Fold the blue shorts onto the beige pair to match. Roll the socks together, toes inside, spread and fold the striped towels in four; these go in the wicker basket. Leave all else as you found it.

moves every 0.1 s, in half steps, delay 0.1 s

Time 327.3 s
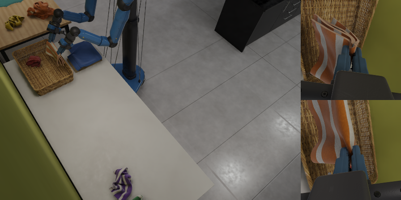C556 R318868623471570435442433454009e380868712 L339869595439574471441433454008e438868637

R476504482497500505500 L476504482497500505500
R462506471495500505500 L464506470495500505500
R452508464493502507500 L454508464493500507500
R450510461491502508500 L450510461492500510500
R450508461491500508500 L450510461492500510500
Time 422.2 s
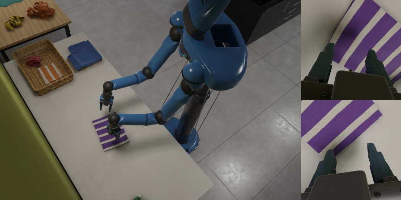C556 R437909497487596477401488506056e514857551 L458909443497600496424500565056e537866462

hold
hold
hold
R507504495498508500500 L494504503500502500500
R514510489496516499500 L487510507500506500500
R523516483496524499500 L482516510502510498500
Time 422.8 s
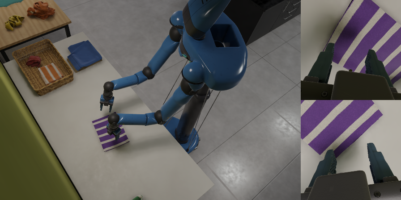C556 R438910496486596476401488510056e515858551 L457910444496600496425500566056e537866462

R528520478494530499503 L476520513502512498503
R531522473492532500500 L472522514502512500500
R532522475492532500500 L472524514502512500500
R532522475494532499500 L474522513502512498500
R532522475494534499500 L474522511502512498500
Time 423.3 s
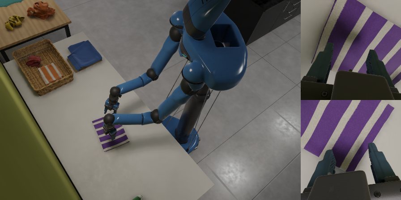C556 R446916490480595475408491539059e522862551 L450916447498600498433500574059e531863462

R532522477492534500500 L472522512502512500500
R532522477492532500500 L474522513502512500500
R532522477494532499500 L472520514500512500500
R530522476492534500500 L472522514500512498500
R530522476492534500500 L474522513502512498500
